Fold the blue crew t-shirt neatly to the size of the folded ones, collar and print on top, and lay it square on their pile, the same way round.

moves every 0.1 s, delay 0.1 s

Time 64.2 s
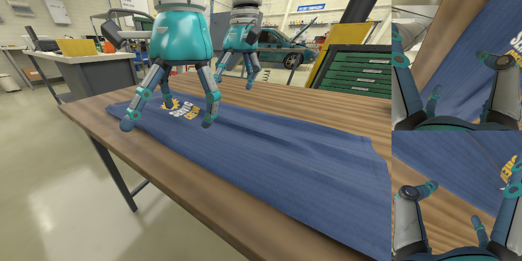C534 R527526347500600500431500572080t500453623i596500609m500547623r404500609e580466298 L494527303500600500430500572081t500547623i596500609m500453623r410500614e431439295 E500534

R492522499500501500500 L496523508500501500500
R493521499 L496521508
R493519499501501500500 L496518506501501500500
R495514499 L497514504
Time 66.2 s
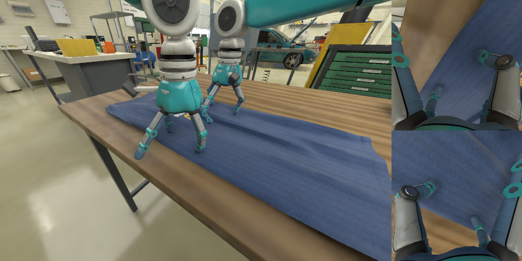C534 R522545347500600500432500574080t500453623i596500609m500547623r404500609e573477298 L492545308500600500432500573081t500547623i596500609m500453623r410500614e432452298 E500534

Rm500500501 L500502499
Lm500501500
hold
hold
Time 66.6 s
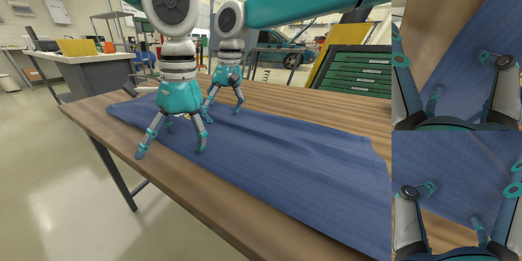C534 R522545347500600500432500574080t500453623i596500609m500547623r404500609e573477298 L492545308500600500432500573081t500547623i596500609m500453623r410500614e432452298 E500534

Rt500505500m500495500 Lt500495500m500506500r494500495
hold
Lr494500495
Rt500505500m500495500 Lt500495500m500505500
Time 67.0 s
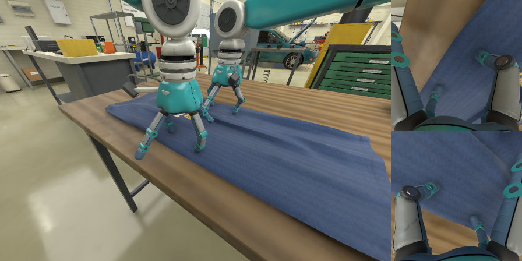C534 R522545347500600500432500574076t500456623i596500609m500545623r404500609e573477298 L492545308500600500432500573077t500545623i596500609m500455623r406500611e432452298 E500534

Rt500505500m500495500 Lt500495500m500505500
Rt500505500m500495500
Rt500505500m500495500 L500502499t500495500m500505500
Rt500505500m500495500 Lt500495500
Rt500505500m500495500 Lm500505500
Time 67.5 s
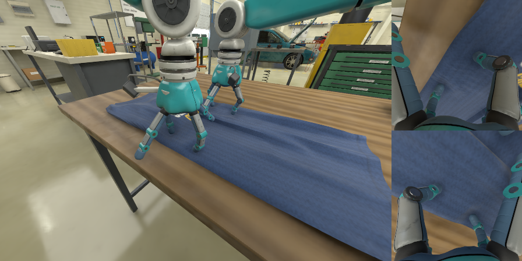C534 R522545347500600500432500574067t500462623i596500609m500542623r404500609e573477298 L492545308500600500432500574069t500541623i596500609m500459622r404500609e432452298 E500534

Rt500505500m500495500 Lt500495500m500505501
Rt500505500m500495500 Lt500495500
Rt500506500m500495500 Lm500504500
Rt500506500m500495500 Lt500495500m500505500
Rt500506500m500495500 Lt500495500
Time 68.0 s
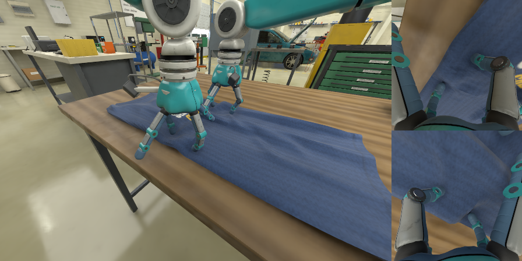C534 R522545347500600500432500574058t500467624i596500609m500538623r404500609e573477298 L492545308500600500432500574063t500538623i596500609m500461623r404500609e432452298 E500534

Rt500506500m500495500 Lm500505500
Rt500506500m500495500 Lt500495500
Rt500506500m500495500 Lt500495500m500505500
Rt500506500m500495500 Lt500495500
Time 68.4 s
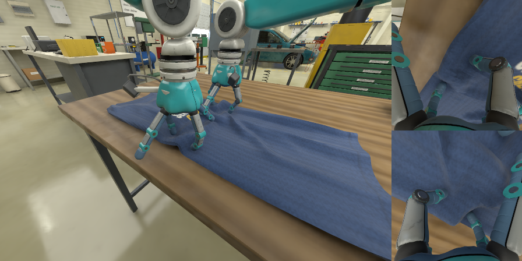C534 R522545347500600500432500574049t500473624i596500609m500535623r404500609e573477298 L492545308500600500432500574057t500535623i596500609m500464623r404500609e432452298 E500534

Rt500506500m500495500 Lt500495500m500504500
Rt500506500m500495500 Lt500495500m500504500
Rt500507500m500494500 Lt500495500m500504500
Rt500507499m500494500 Lt500495500m500504501
